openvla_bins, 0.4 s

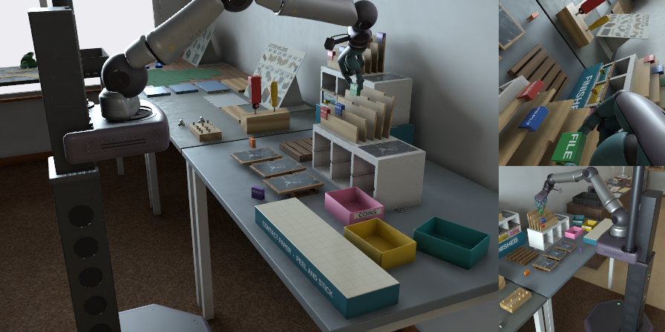R 315 -244 1519, 35 85 40, -36 -27 89, 20, tips 15 22 124, 15 71 125, 7 45 62, -10 43 56, -22 41 51. Base. Camera 630, -3 -93 -36

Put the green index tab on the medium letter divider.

130 133 126 127 128 127 13 128 128 128 128 128 128 128 128 128 128 128 128 128 128 128 128 128 128
